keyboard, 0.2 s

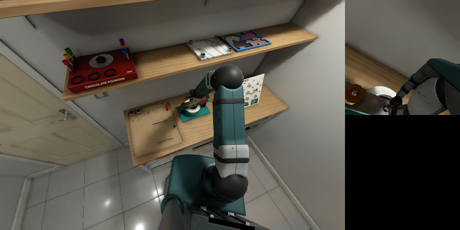R 159 764 631, 0 100 0, -3 0 100, 5, tips 16 33 125, 16 61 125, 7 44 63. Base. Head 10 58. Camera 963, 0 85 53, 100 0 0

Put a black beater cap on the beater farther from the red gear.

> f4 s1 x5
